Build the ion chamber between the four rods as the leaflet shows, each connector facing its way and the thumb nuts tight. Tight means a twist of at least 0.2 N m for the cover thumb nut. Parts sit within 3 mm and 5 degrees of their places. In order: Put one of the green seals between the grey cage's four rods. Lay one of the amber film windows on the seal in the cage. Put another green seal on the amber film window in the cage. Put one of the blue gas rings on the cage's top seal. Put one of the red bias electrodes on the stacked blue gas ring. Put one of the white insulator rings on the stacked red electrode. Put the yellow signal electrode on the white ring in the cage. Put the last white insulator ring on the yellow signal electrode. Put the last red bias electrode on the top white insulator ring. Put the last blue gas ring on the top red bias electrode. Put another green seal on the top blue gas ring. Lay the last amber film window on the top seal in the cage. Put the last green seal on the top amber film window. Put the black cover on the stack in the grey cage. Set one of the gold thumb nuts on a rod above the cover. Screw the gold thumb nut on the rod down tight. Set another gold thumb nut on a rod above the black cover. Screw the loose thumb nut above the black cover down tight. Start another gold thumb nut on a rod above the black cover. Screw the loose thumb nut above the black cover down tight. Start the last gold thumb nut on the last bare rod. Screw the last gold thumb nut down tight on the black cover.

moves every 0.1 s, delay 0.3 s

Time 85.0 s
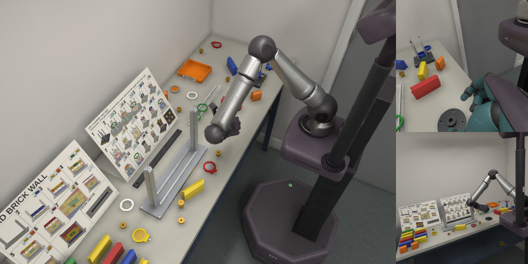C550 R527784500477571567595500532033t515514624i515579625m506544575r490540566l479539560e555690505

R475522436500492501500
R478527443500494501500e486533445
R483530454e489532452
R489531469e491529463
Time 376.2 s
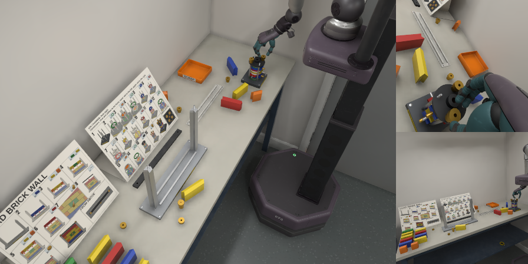C550 R583775613499600500401499487030t515524624i524569625m507569625r490540566l479539559e609636619

R504503501500436498500
R503506501500451498500
R502506501500470499500
R501504500500484499500
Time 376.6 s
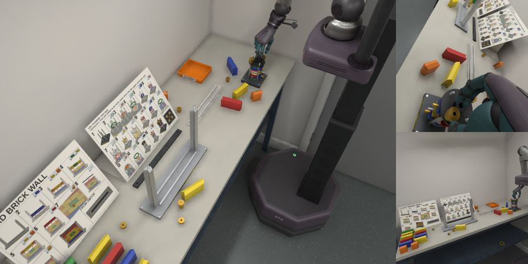C550 R583775613499600501435500424030t515524624i524569625m507569625r490540566l479539559e595639614

hold
R501500500
hold
hold
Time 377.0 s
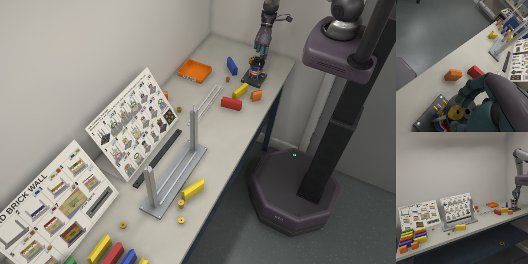C550 R583777613500600500472500404030t515524624i524569625m507569625r490540566l479539559e586643610

R502502499t500502500i499498500m500498500
R502505499t500504500i499499500
R502505499i500497500m500496500
Rt500503500i500497500m500496500
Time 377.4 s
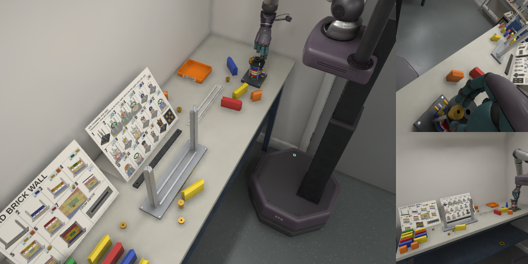C550 R584777613500600500474500403030t515524624i524569625m507569625r490540566l479539559e585644609

Rt500503500i500497500m500499500
Rt500503500i500496500m500501500
Rt500503500
Rt500503500i500501500
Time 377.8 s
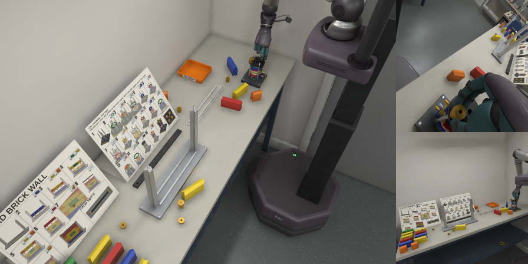C550 R584778613500600500474500403023t515529624i524565625m507566625r490540566l479539559e585645610

Rt500505499i499498499m499496499r500500499
Rt501513496i499493498m499492497r500500497l500501498
Ri499492498l501500497
R501500500500502500500r500500497l501500497
R501499499500510500500t502512496i499493498m500493498r500500497l501500498
R501499499500521500500r500500497l500500498
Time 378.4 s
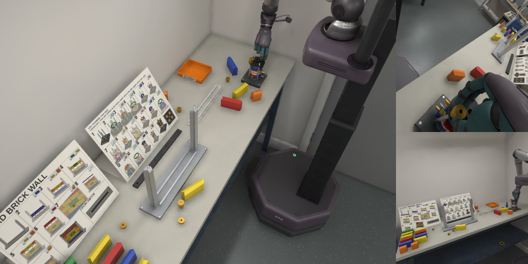C550 R584778613500600500474500403018t515532624i524564625m506566625r490540565l479539559e585645610

R501499499500536501500r500500497l500500498
R501499499500549501500
R501499499500558501500r500501497l500501498
R501499499500562500500
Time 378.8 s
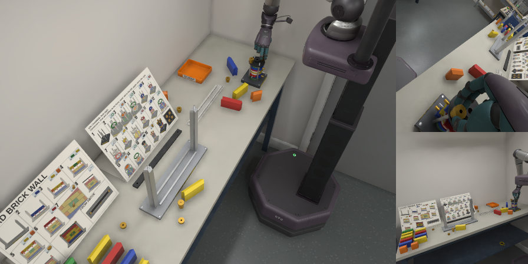C550 R584778613501600500466500406017t515532624i524563625m506565625r490540561l479539555e587644611

R501499499500563500500
R500499499500563500500t500513496r499501499l500501499
R501499499500563500500
R500499499500562500500t500514495i498493498r499501499l500501499e516501504
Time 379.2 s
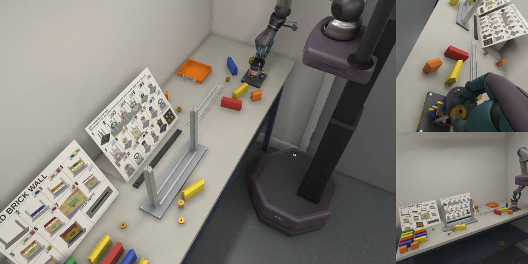C550 R584778613500600500422500438017t516532624i524563625m506564625r491540558l479540553e597641616

R500499499500562500500t500517495i498493498r500501499l500501499
R500499499500562500500t501519494i498492498m500493498r500502499
R501499500501563499500t501520493m500493497
R501500501501564499500
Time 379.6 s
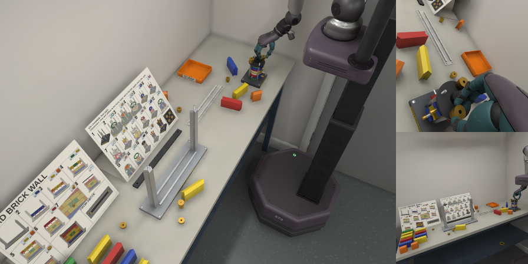C550 R584778612500600500400500500017t516531624i524562625m506564624r490541557l478541552e609640621

R501500501502564499500
R501499501502564499500
R501499501502564499500
R501499501501565499500
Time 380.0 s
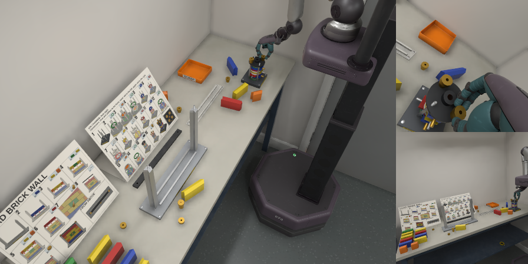C550 R583778612499600498422500562016t514531624i523562625m506563624r490543556l478542551e602642618

R501499501501565499500e477501484
R501499501501565499500
R501499501501565500500
R501499501501565500500e502506504
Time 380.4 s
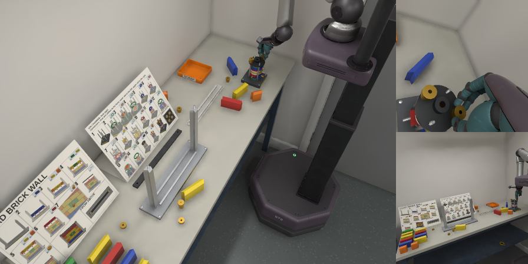C550 R583779612500600499479501598016t515532624i523562625m506563624r490543556l478542551e591643613

R501499501500565500500
R502499501500564500500
R502499501499564499500
R502499501500564499500
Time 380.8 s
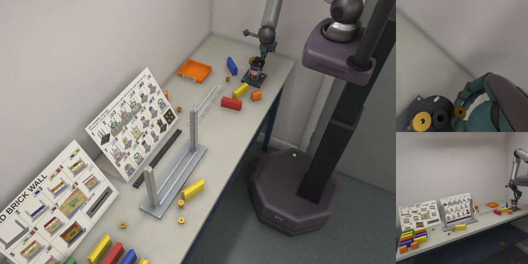C550 R583778613499600500546500589016t515532624i523562625m506563624r490543556l478542551e588644611

R502499501500565499500
R502499501500565500500
R502499501499565500500t502520493i499491497m500493498
R503499501499565500500
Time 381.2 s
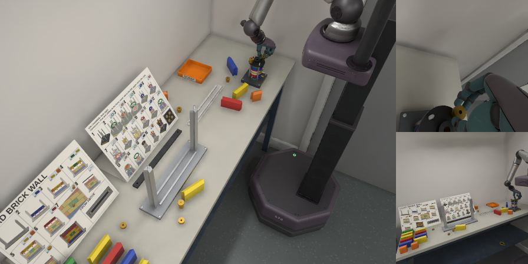C550 R583779613500600500592500540016t515532624i524562625m506563624r490543556l478542551e593648616

R503499501499564500500
R503499501500563500500
R503499501500555499500
R502499501500544499500t502515495i498494498m500495498
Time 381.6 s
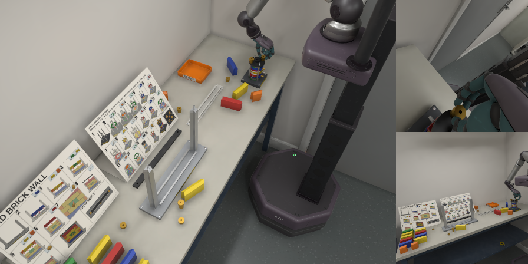C550 R583778613499600500596501472016t515532624i524562625m506564625r490543556l478542551e602653622

R502499500500529499500t501505499i499498499m500498499
Rt500499500i500501500m500501500
Rt500497500i500503500m500503500
Rt501495500i500505500m500504500
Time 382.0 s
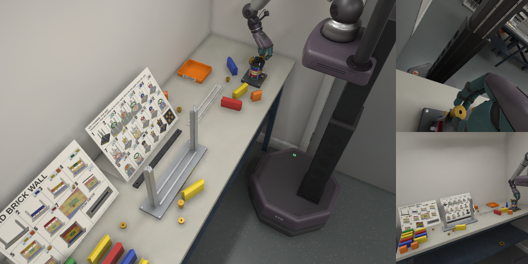C550 R583778613500600500563500422016t514532624i524562625m506564625r490543556l478542551e614656627

Rm500504500
Ri500503500m500501500r500499502l500499501
Rt500498500i500502500r500498504l501498503
Rm501500500r500499503l501497504
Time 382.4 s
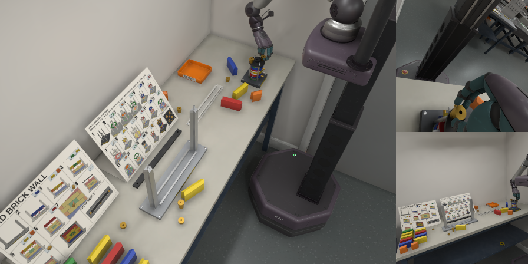C550 R584778613500600500551500414023t514528624i524565625m506567625r490543556l478542551e617656628

Rm500501500r500499506l501499505
hold
Rr500499505l500499502
Rr500500502l500500502
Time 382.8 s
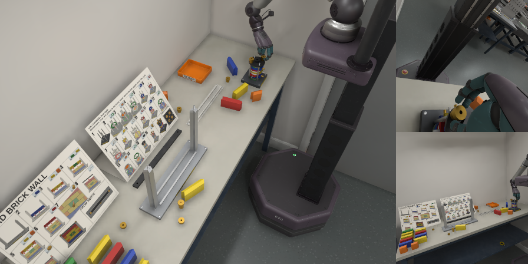C550 R584778613500600500551500414029t514525624i524569625m506569625r490541559l479540554e617656628

Rr500500502l500500502
hold
R500499499500499501500
R500495499500492501500
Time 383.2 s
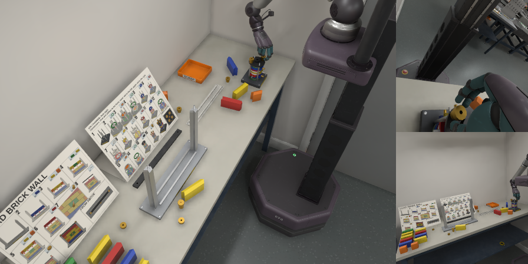C550 R584778613500600500551500414030t514525624i524569625m506570625r490540565l479539558e617656628

R500490499500482500500
R500489498500463500500
R499490497500445500500
R499494498500432500500
R500496498500425499500
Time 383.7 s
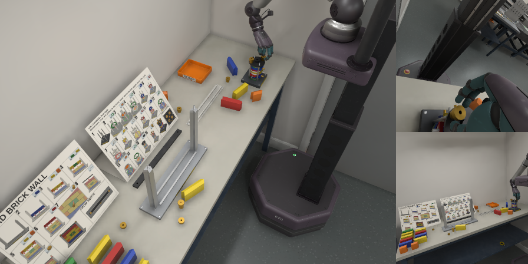C550 R584777614500600500557500418030t514525624i524569625m506570625r490540566l478539559e616655627

R500498498501423499500
R500498499501422499500
R501499499501422500500
R501499499500422500500
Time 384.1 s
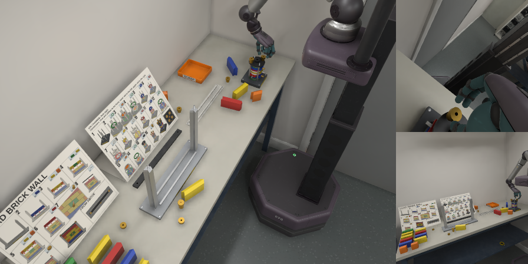C550 R583775613499600500595501468030t514525624i524569625m506570625r490540566l478539559e605651623

R501499498500422499500e476482477
R501499497500422499500
R501499497500423500500e490489488
R502499496500425500500
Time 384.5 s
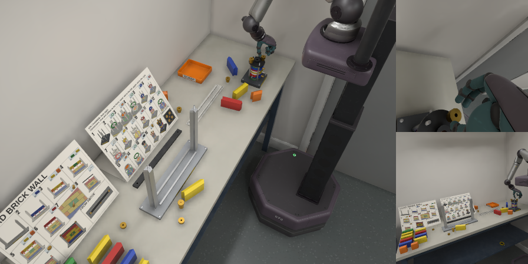C550 R583775613500600500588500548030t514525624i524569625m506570625r490540566l478539559e594644615

R502499496499428500500e512497506
R502500496499430500500
R502500497499431500500
R503500497500432501500
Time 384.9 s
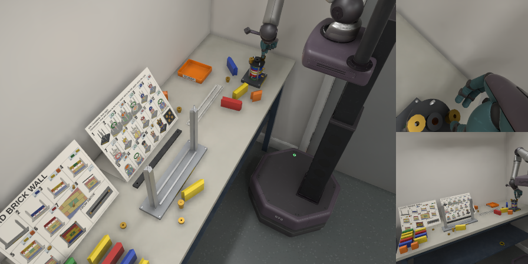C550 R584775614500600501524499597030t514525624i524569625m506570625r490540566l479539559e590640610

R503500497500432501500
R504500497500433501500
R504499498499435500500
R504499499500438500500
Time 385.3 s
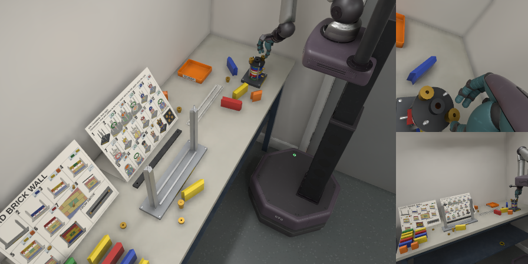C550 R583775613501600500452500588030t514525624i524569625m506570625r490540566l479539559e597639614

R505500501500441500500
R505500502501443500500e528497508
R505500503501442499500e497499498
R505500503501440499500e471501490
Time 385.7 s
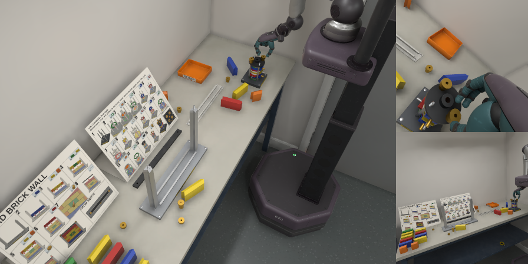C550 R583775612499600500407500537030t514525624i524569625m506570625r490540566l479539559e609637619

R504501502500434499500
R503501500500429498500
R504500500500425498500
R504500500500425497500
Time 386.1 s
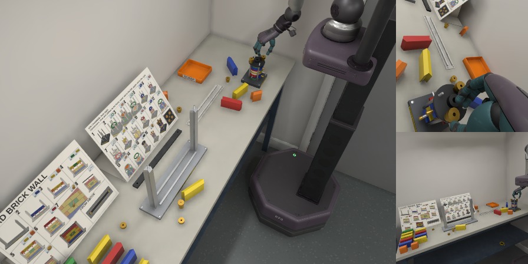C550 R583775613499600501403499476030t514525624i524569625m506570625r490540566l479539559e612636619

R503503500500437498500e456517479
R502506500499453498500
R501506501499471499500
R501504501500485499500
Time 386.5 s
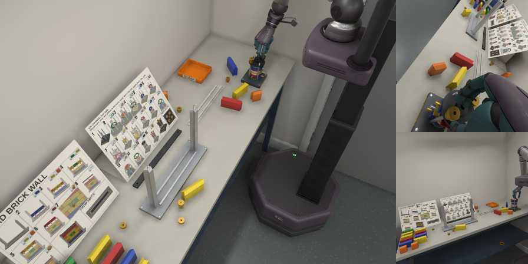C550 R583775613498600501447500415030t514525624i524569625m506570625r490540566l479539559e595639613

hold
hold
hold
hold
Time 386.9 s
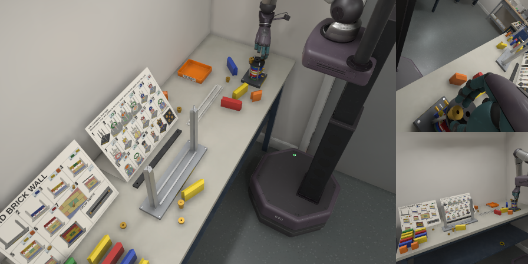C550 R584777613500600500486500401030t514525624i524569625m506570625r490540566l479539559e587643610

R501502499t501502500m500499500
R502504499t501509498i499496499m500495498r500500498l500500499
R502505499t500504500i500496500m500495500r500499500l501500500
Rt500502501r500500501
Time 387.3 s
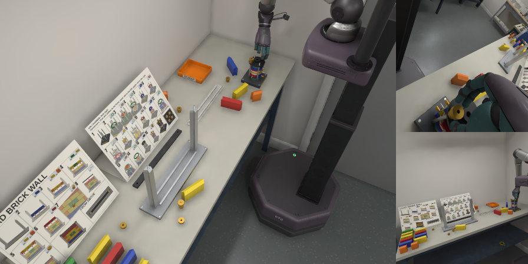C550 R584777613500600500488500401030t514525624i524569625m506570625r490540566l479539559e586644609

Rt500500501i500497501m500502501r500500501l500500501
Rt500503500i500496500
Rt500504500i500498500
Rt500504500i500501500
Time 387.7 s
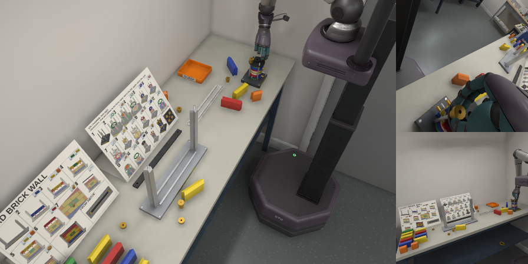C550 R584778613500600500488500401022t515529624i524565625m506566625r490540566l479539559e586645610

Rt501506498i499495499m500496499r500500499l501500499
Rt502513495i498490497m500492497r500500497l501500497
hold
R500499499500502500500t502515495i498491497m500492497r500500497l501500497
R500499499500509500500t502518494i498490497m500491497r500500497
R501499499500518500500t502520493i498489496r500500497l500500498
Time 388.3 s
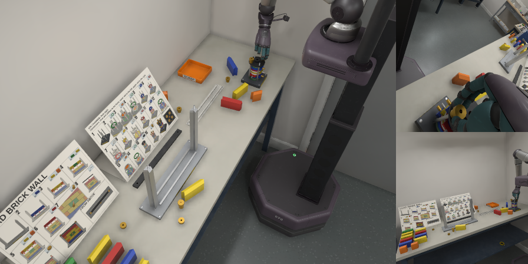C550 R584778613500600500488500401017t515533624i524563625m506566625r490540564l479539558e586645610

R501499499500532500500r500500497l500500498
R501499499500543501500r500500497l500500498e532491518
R501499499500551501500l500501498
R501499499500555501500
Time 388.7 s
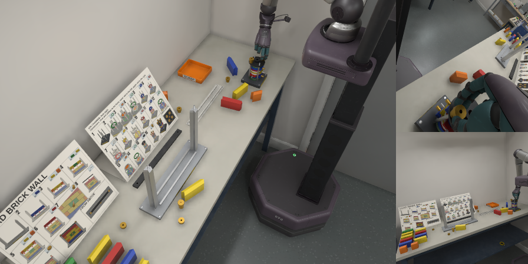C550 R584779613500600500477500403016t515533624i524562625m506565625r490540561l479539555e587645610

R500499499500557500500r500501498l500501498
R500499499500557500500e552490520
R500498499500556500500t503521492m499491497l500501499
R500498499500555500500t503526489i498486495m499489496r499501499e548496516
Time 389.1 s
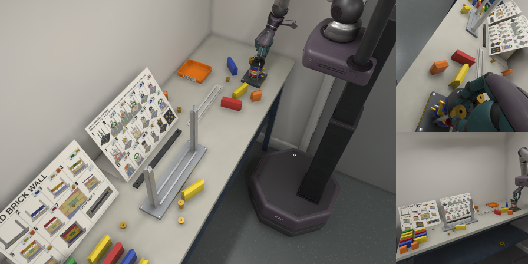C550 R584779613500600500431500428016t515533624i524562625m506565625r490540558l479540553e597642616

R500498499500553500500t503529487i498485495m499489495
R500499499500552500500t502529487m500489495r499502499l500501500e509502504
R499499499500553500500
R499499499501555500500
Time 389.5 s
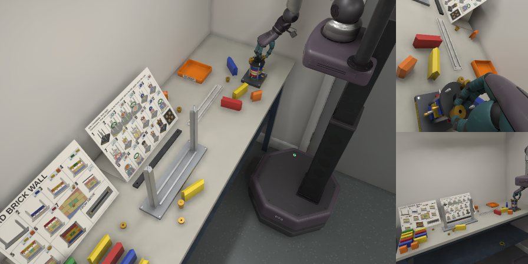C550 R584778613500600500402500480015t516533624i524562625m505564624r490541557l478541551e613639621

R499499500501556500500
R500499500502556499500
R500499501502556499500
R500499501502557499500
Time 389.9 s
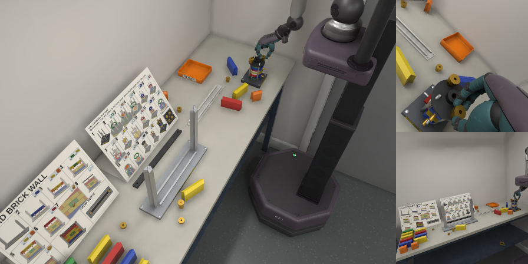C550 R584778612499600499407500536015t514533624i525560625m506564624r490543556l478542551e613640622

R500499501501557499500
R500499501501557499500
R501499501501557500500e476504488
R501499501501557500500
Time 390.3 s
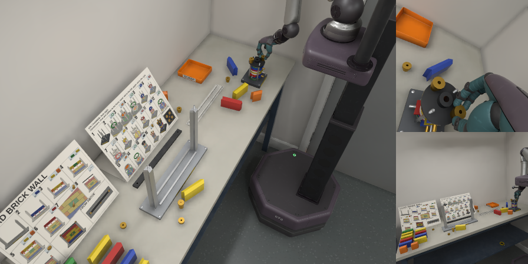C550 R583779612500600499444500583015t514533624i525560625m506564624r490543556l478542551e602643619

R501499502501557500500
R501499502501557499500e493505498
R501498502501557499500
R501498502500557499500
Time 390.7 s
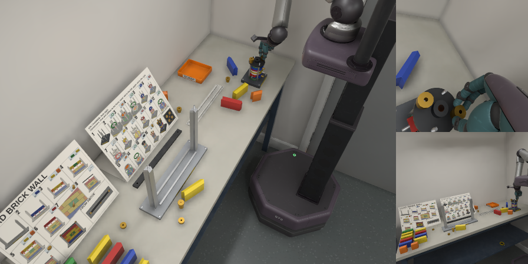C550 R583779612499600500501500600015t514533624i525561625m506564624r490543556l478542551e594645615

R502499502500557500500
R502499502500557500500e514513513
R502499501500557500500
R502499501500558499500
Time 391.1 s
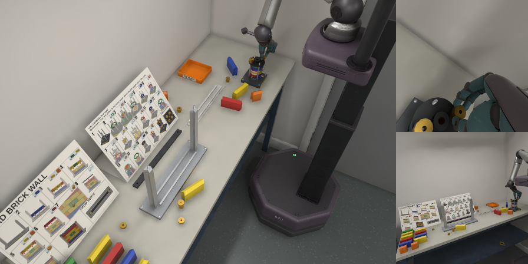C550 R583779613500600500558500581015t514533624i525560625m506564624r490543556l478542551e593647615

R503499501500558499500t506529487
R503498501500558499500
R504498501500557500500
R504498500499557500500t509529487
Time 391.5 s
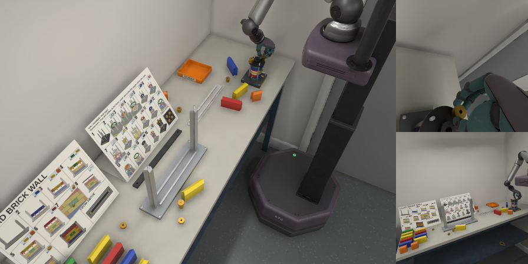C550 R582779613499600500594500533015t512533623i525560625m506564624r490543556l478542551e597651619

R504499500499557500500
R503499499499557500500t512529487i496487495
R503499498499551499500
R501498496500542500500i497491496m499486494
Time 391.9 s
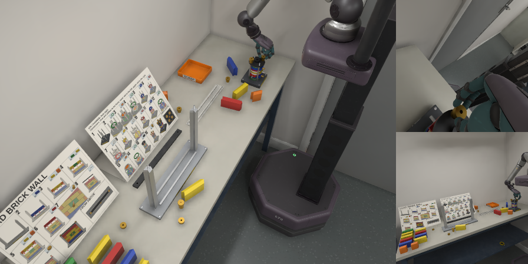C550 R583779614499600501596501473014t510533623i525559625m506565625r490543556l478542551e605655624

R500498495500529500500
Rt509530487i498491496m499482493
Rt500522491i498492497m499481493
Rt496513494i498491496m499485494
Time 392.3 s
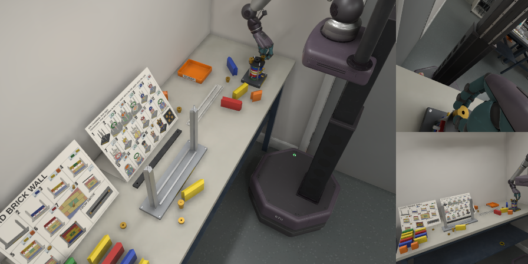C550 R584779615500600501570500429007t518539622i523555623m506567625r490543556l478542551e615658628

Rt495512494i498488496m499485494
hold
Rt496512494
Rt495506497i499491496m498488495r500500501l501499501
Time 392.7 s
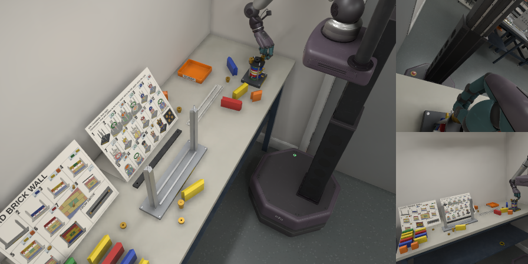C550 R585778614500600501563500422000t524551618i522556624m507563625r490543556l478542551e618658629

Rt492491503i500501499m499497498r500499504l501498503
Rt491477506i500510500m499505500r500498508l500499505
R495500498t491474506i500511500m499506500r500499505l500499504
Rt488471506m499506500
Rt487474504m500503500r500500502l500500502
Rt492487501m500501500
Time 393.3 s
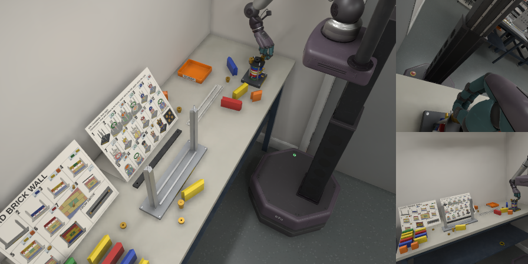C550 R585778614500600500563500422000t525549618i523561625m507564625r490541560l478540554e618658629

R502500500500499499500t500501500r500500502
R502496499500493500500t502506500r500500502l501500501
R501491499500485500500t503506500
R500489498500468500500
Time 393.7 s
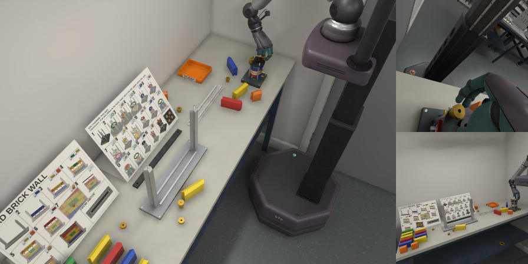C550 R583778613500600500563500422037t512518624i523569625m506570625r490541564l478540557e618658628

R500490498500451500500l500499501
R500493498500437499500
R500496498500430499500
R500497498501427499500
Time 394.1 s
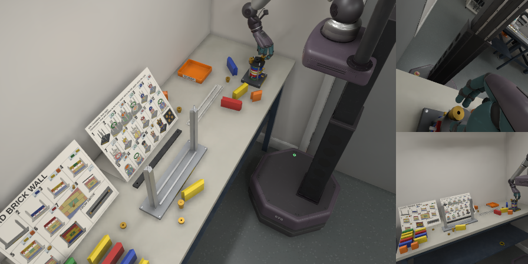C550 R583777613500600500573500431031t515524624i523569625m506570625r490541566l479540558e616657628

R500498498501427500500e468482480
R500501498500438500500
R500505498500452500500
R500506499500470500500
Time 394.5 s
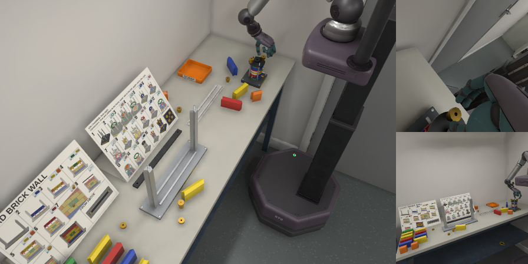C550 R583775613500600500600500494031t515524624i523569625m506570625r490541566l478539559e604652623

hold
hold
hold
R501500499
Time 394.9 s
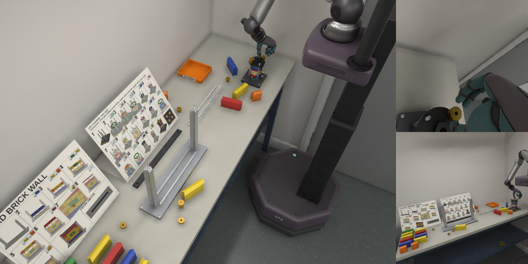C550 R583776613500600500587500549031t515524624i523569625m506570625r490541566l478539559e598648619

hold
Rt500502500i500498500m500498500
R500502500t500505499i500499500m500498499l501500500
R499505500t500502500m500498500
R499506500t500504500i500496500m500496500
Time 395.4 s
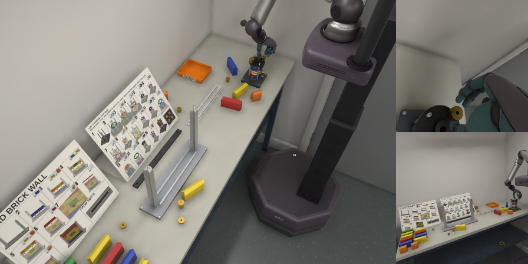C550 R583777613500600500584500554031t515524624i523569625m506570625r490541566l478539559e597648618

hold
Rt500503500m500496500
Rt500503500i500496500m500501500
Rt500503500i500501500
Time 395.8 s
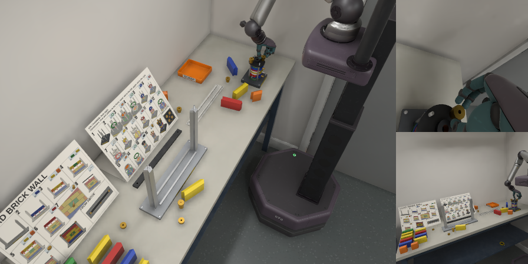C550 R583778613500600500584500554023t515528624i523566625m506566625r490541566l479539559e596650618

Rt501508498i500497499m500495498r500500499
Rt502518493i499491497m500489496r500500497l500500497
R501500500t502520493i498489497m500488496
R501500500500504500500i498489497r500500497
R501499500500510500500r500500497l501501498
R501499500500519500500t500519493l501501498
